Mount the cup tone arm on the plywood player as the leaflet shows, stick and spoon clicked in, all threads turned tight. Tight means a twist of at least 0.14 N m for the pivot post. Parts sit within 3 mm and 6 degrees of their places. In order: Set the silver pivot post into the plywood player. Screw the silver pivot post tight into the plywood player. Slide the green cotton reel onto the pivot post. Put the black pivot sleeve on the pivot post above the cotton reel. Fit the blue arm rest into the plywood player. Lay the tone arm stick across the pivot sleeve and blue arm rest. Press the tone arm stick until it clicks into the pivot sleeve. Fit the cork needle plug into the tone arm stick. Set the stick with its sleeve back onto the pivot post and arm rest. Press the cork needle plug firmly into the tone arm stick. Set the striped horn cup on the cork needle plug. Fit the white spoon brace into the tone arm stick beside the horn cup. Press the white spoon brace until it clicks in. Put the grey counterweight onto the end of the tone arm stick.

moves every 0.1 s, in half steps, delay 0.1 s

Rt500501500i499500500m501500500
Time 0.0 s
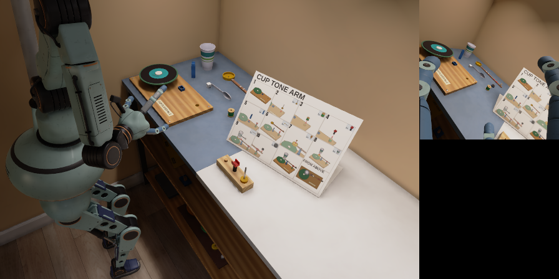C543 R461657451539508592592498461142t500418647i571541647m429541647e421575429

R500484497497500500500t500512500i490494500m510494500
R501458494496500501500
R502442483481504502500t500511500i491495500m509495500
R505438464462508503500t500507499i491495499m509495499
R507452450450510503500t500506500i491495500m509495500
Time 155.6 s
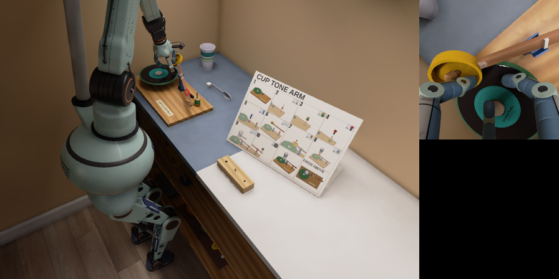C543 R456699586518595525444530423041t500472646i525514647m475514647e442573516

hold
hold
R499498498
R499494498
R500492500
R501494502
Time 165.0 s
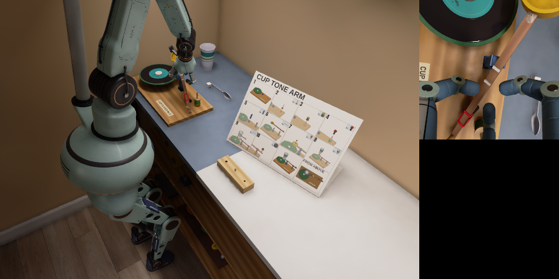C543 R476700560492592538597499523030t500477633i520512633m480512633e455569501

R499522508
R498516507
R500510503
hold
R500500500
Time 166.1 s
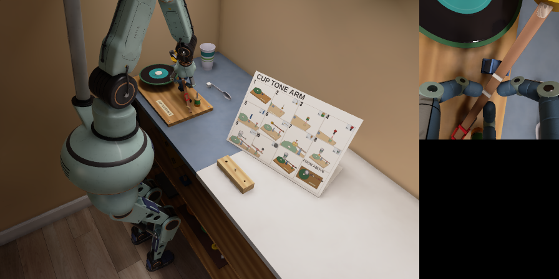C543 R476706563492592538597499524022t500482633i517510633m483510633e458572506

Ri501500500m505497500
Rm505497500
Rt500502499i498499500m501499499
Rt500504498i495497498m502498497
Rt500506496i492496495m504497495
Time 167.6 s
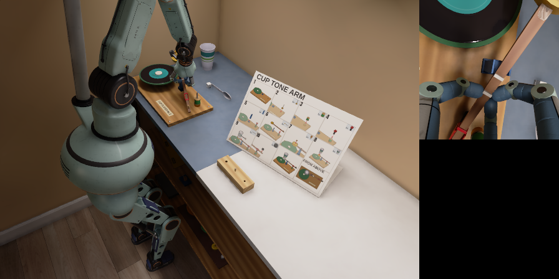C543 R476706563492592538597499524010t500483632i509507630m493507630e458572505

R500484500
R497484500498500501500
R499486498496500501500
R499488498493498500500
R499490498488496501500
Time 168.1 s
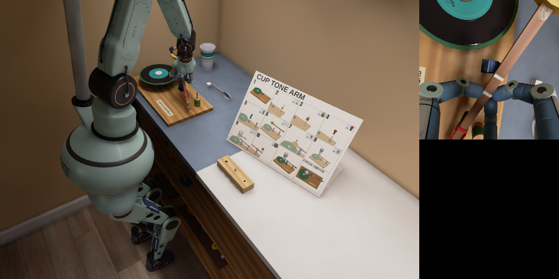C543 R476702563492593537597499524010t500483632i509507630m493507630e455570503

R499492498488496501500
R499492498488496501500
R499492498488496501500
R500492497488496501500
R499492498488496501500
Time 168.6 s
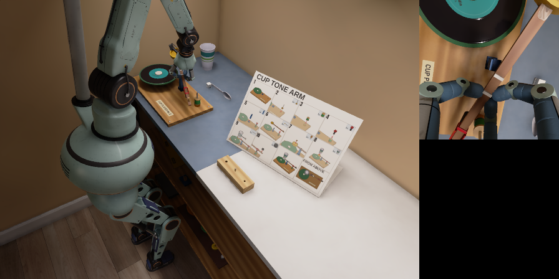C543 R475699562490596527596503527010t500483632i509507630m493507630e454570503

R499492498488496501500
R498492497488496504500
R499492498488496504500
R499492498488496501500
R499492498488496501500
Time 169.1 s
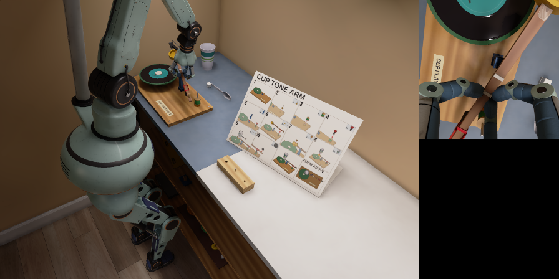C543 R475697561486598516595508530010t500483632i509507630m493507630e454570504

R499492498490496503500
R499492498490496503500
R499492498488496501500
R499492498488496501500
R499492498490496503500
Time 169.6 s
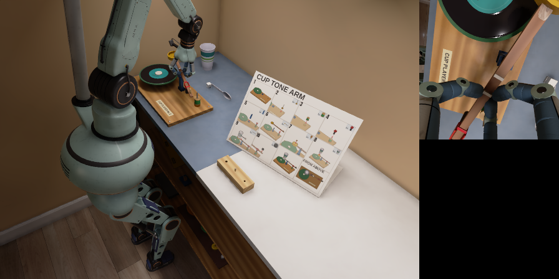C543 R474695561485599506594513533010t500483632i509507630m493507630e454571506

R499492498490496503500
hold
hold
hold
hold
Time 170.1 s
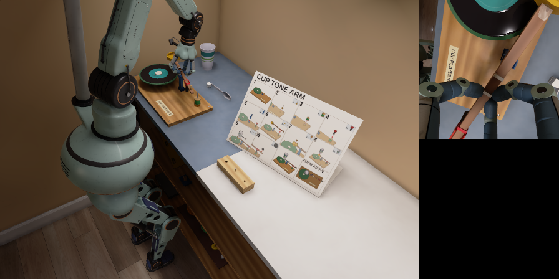C543 R474694560483599498592517534010t500483632i509507630m493507630e454572508

hold
R502500496
R509500478500496500500
R515500456499494498500
R521498439498492497500
R524500429498490497500
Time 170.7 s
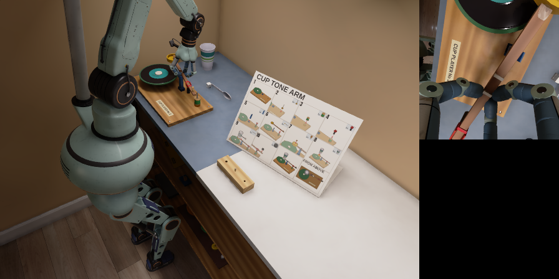C543 R476694555483599497592516536010t500483632i509507630m493507630e454571505

R527500427498488497500
R527500427496488498500
R526500425496490498500
R526500425496490498500
R526502425496490498500
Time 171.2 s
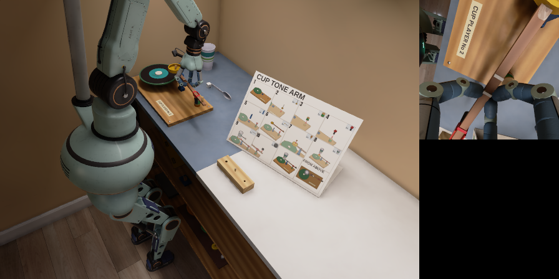C543 R483694535486599494588515545010t500483632i509507630m493507630e453567496

R527504427498490497500
R527508427498490497500
R526514428496492498500
R526520428496494498500
R525524431
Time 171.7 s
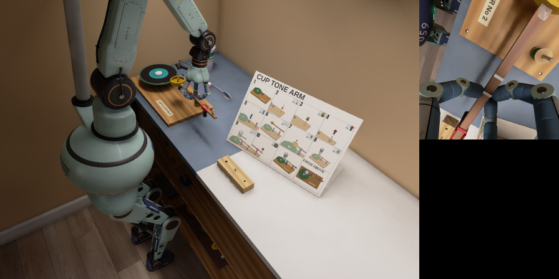C543 R490695517489599491584514552010t500483632i509507630m493507630e453566490

R525530433497496500500
R525536433
R523540435
R521542439
R518544451
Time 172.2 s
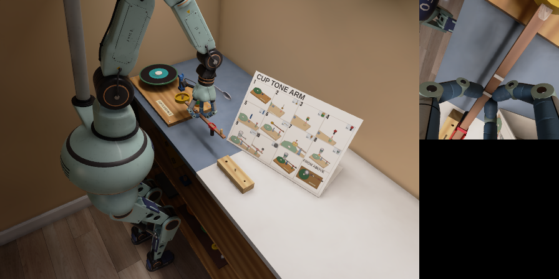C543 R498705496490599489583515555010t500483632i509507630m493507630e462569488

R513548465
R507546480
R501538492
R500522497
R500506500502500499500
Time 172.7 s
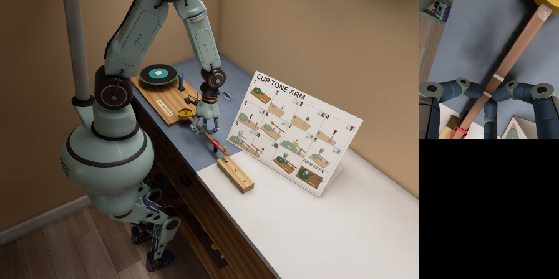C543 R501717487490599489583515554010t500483632i509507630m493507630e474575488

hold
hold
hold
hold
R500506500
R500512500499500498500
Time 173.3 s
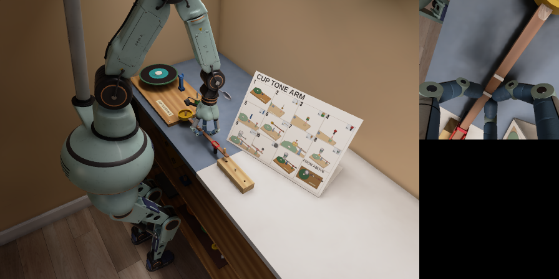C543 R501718487490599489583514554010t500483632i509507630m493507630e475575488

R501514502
R501510502
R500506500
hold
hold
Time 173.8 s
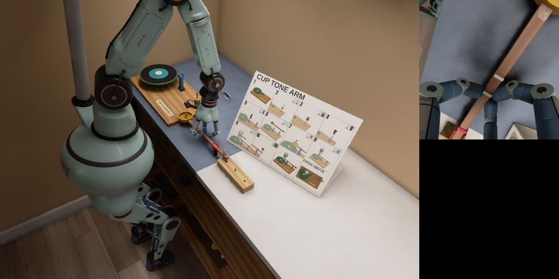C543 R501721487491599489583514554010t500483632i509507630m493507630e477577489

hold
Rt500504498m501497498
Rt500500499i503500500m496500500
Rt500496501i508503502m490503502
Rt500495501i510504503m489504503
Rt500496501i509504503m489504503
Ri505502501m495502501
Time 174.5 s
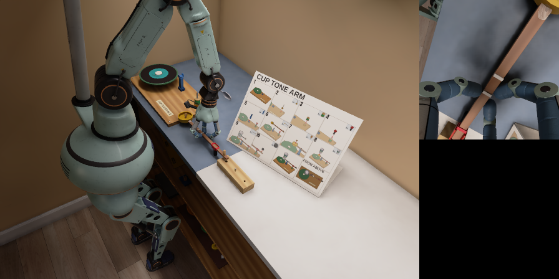C543 R501720487491599489583514554020t500480632i515509632m486509632e477577489

Ri502501500
hold
R501492502
R502478503
R502468503499500498500
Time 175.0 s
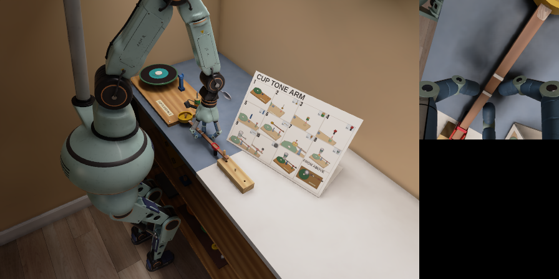C543 R501720487491599489583514554029t500478633i519511633m481511633e477577489

R502466503
R502474503
hold
hold
hold
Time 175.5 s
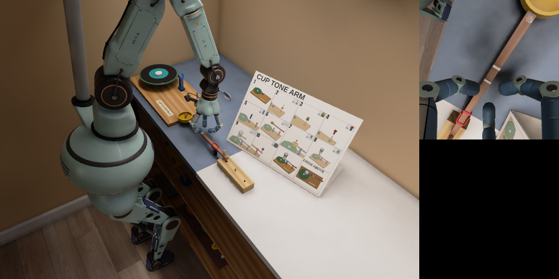C543 R501713488492599488583513554029t500478633i519511633m481511633e471573488

R498478501
R498454507498496501500
R490446523497488502500
R483450541494480505500
R479466551492476506500
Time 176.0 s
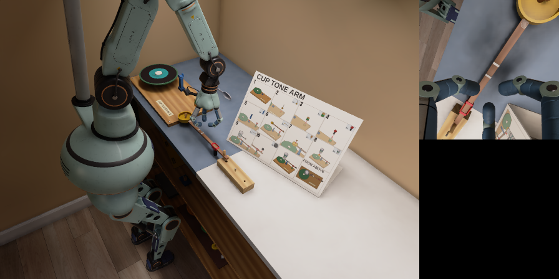C543 R500705490492599487580515558029t500478633i519511633m481511633e463569487

R477484555492474506500
R476492558490474507500
R476494558492474509500
R476496558492474509500
R476494558492474509500
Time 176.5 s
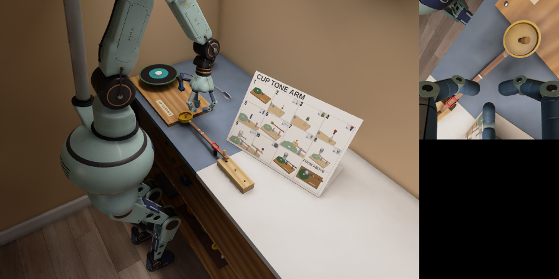C543 R494700505490597476563525573029t500478633i519511633m481511633e459568493

R475494557493474510500
R477494555493474510500
R478496557493474510500
R478496554494476512500
R481496545494480509500
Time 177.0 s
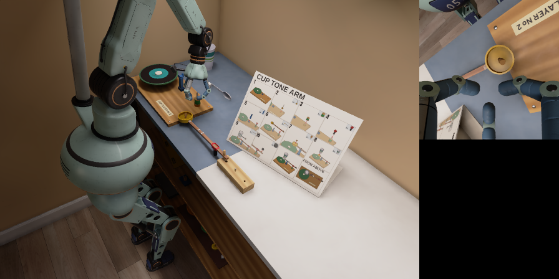C543 R488698519489594467543535584029t500478633i519511633m481511633e459571502

R484496532496486508500
R492498516
R499500506501498502500
hold
R499500498500500500500
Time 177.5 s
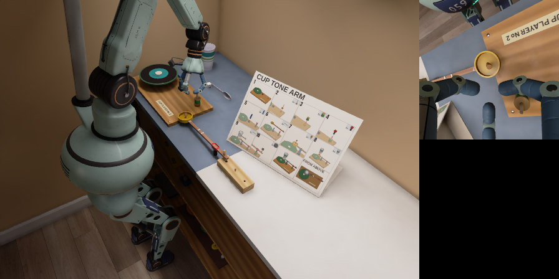C543 R484697528488592462528540587029t500478633i519511633m481511633e459573507

hold
Rt500493506i506503506m494504506
Rt500476514i522512515m478513515
Rt500460515i537521516m463522516
Rt500452508i544526508m456525508
Rt500462501i533520500m467519500
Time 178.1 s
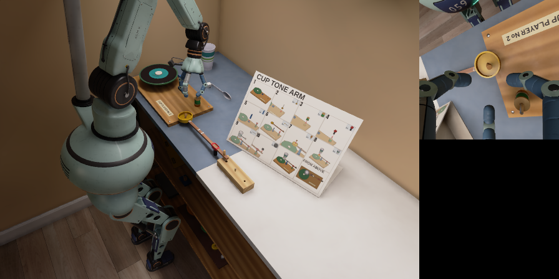C543 R483697528488592462528540587055t500464643i531518643m469518643e459573507

hold
Rt500491498i507504498
hold
Rt500505500i496498500m504498500
Rt500508500i496498500
Rt500506500i496498500
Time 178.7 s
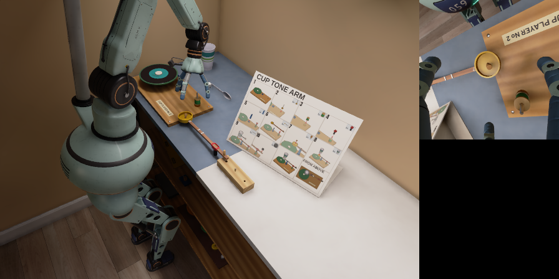C543 R483697528488592462528540587142t500421647i568540647m432539647e459573507

Rt500503499i497498499m503498499
Rt500502500i497498500m503498500
Rt500502500i497498500m504498500
Rt500503500i496497500m504498500
Rt500503500m504498500
Rt500503500i496498500m504498500
Rt500503500i496498500m504498500
Ri496498500m504498500
Rt500503500i496498500m504498500
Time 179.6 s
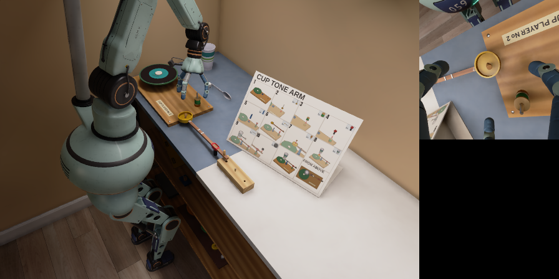C543 R483697528488592462528540587119t500431647i558534647m442534647e459573507

Rt500503500i496498500m504497500
Rt500503500i496498500m504497500
Rt500503500i496498500m504497500
Rt500503500i496497500m504498500
Rt500504500i496497500m504498500
Rt500504500i496497500m504498500
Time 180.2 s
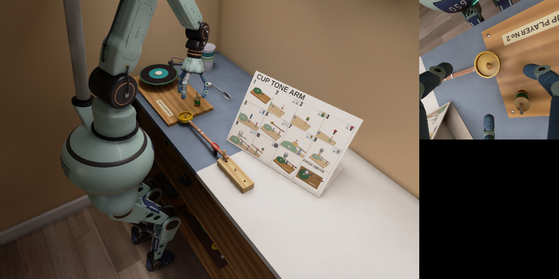C543 R483697528488592462528540587107t500436647i552530647m448530647e459573507

Rt500499500i496498500m504498500
Rt500497500i496498500m504498500
Ri496498500m504497500
Ri496498500m504497500
Ri496498500m504497500
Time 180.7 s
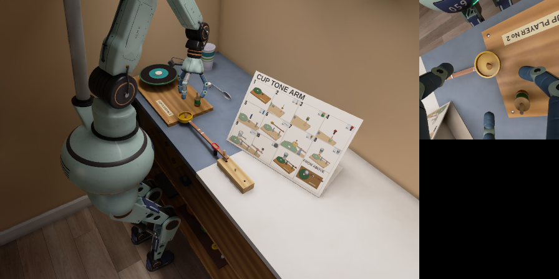C543 R483697528488592462528540587098t500436647i547527647m454527647e459573507

Ri496498500m504498500
Ri496497500m504498500
Ri496497500m504498500
Ri496497500m504498500
Ri496498500m504498500
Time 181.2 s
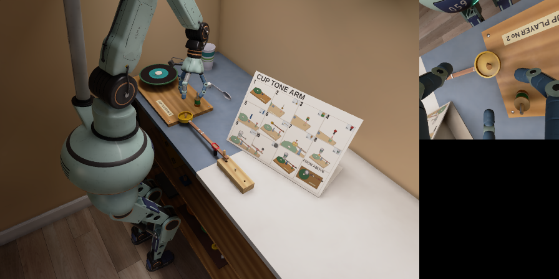C543 R483697528488592462528540587091t500435647i542524647m459524647e459573507

Ri495498500m504498500
Ri495498500m504498500
Ri496498500m504497500
Ri496497500m504497500
Ri496497500m504497500
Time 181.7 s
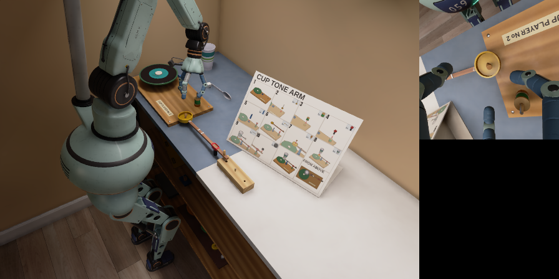C543 R483697528488592462528540587082t500435647i535521647m464521647e459573507

Ri496497500m505498500
Ri495497500m505498500
Ri495498500m505498500
Ri495498500m505497500
Ri495497500m504497500
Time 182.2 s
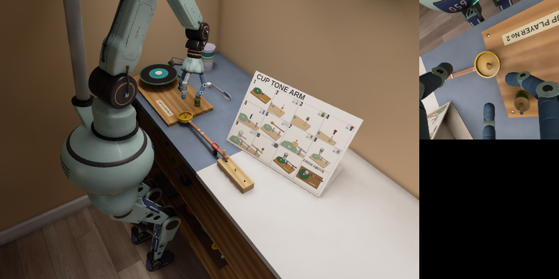C543 R483697528488592462528540587072t500435647i529517647m471517647e459573507

Ri495497500m504497500
Ri496497500m505497500
Ri495497500
Ri495497500m505498500
Ri495497500m505497500
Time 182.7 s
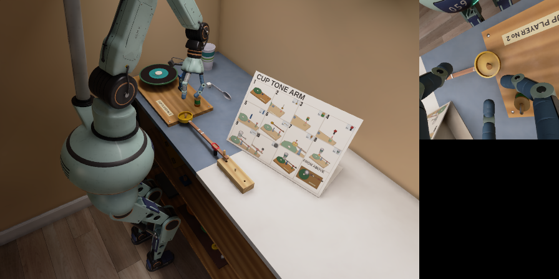C543 R483697528488592462528540587062t500435647i523513647m477513647e459573507

Ri495497500m505497500
Ri495497500m505497500
Ri495497500m505497500
Ri495497500m505497500
Ri495497500m505497500
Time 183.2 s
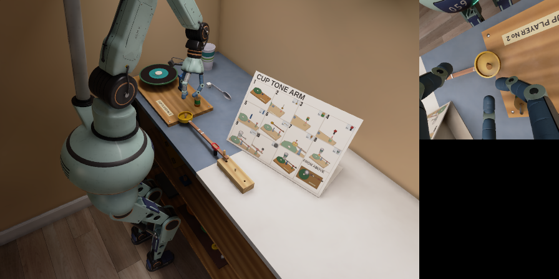C543 R483697528488592462528540587052t500435647i516509647m484509647e459573507

Ri495497500m505497500
Ri495497500m505497500
Ri495497500m505497500
Ri495497500m505497500
Ri494497500m505497500
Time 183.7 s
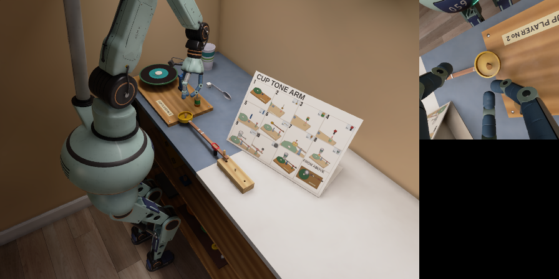C543 R483697528488592462528540587042t500435647i510506647m490506647e459573507

Rt500512500i493496496m507496496
Rt500531497i475486480m525486480
Rt500510500i497499499m503499499
Rt500504500
Rt500504501i499505502
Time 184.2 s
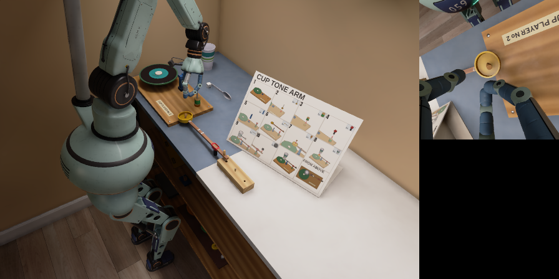C543 R483697528488592462528540587021t500457646i505497645m494497645e459573507

Rt500505500
hold
Rt500505500
Rt500505500
Rt500505500
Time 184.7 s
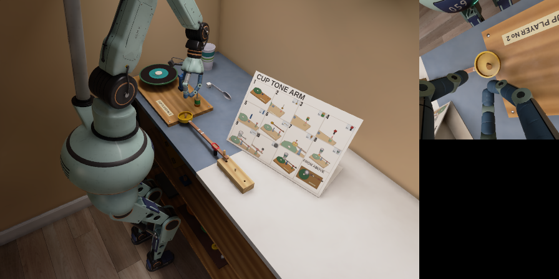C543 R483697528488592462528540587020t500459647i507502648m493502648e459573507

R500504500t500505500
R499510496t500506500
R500516493i497500499m503500499
R498520491t500506500
R497520492t500506500
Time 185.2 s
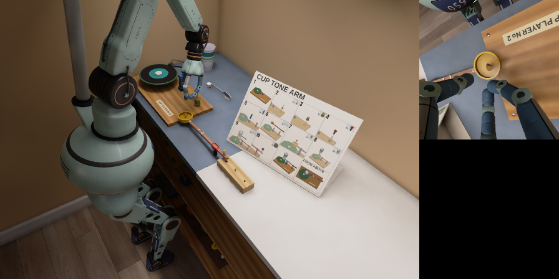C543 R483700527488592462528540587015t500467647i507502648m493502648e460574508

R497518492t500506500
R497518492t500506500
R497518492t500506500
R497520492t500506500
R498518491t500506500
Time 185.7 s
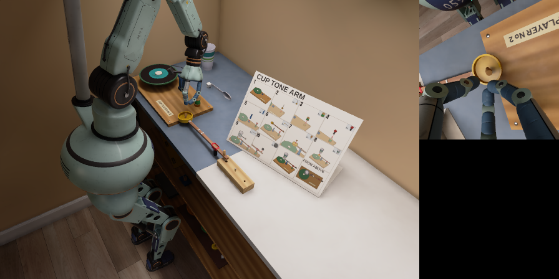C543 R482705525488592462528540587009t500477647i507502648m493502648e462576510

R498516494t500506500
Rt500506500
Rt500506500
Rt500506500
Rt500506500
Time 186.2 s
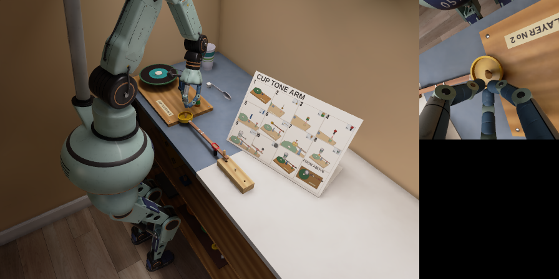C543 R482708524488592462529540587003t500486647i507502648m493502648e463577511

R500500500502500499500t500506500
R499502498506500498500t500506500
R499504498509500498500t500506500
R499504498510500497500t500505497i492497496m508496496
R499504498512500496500i493496496m507496496
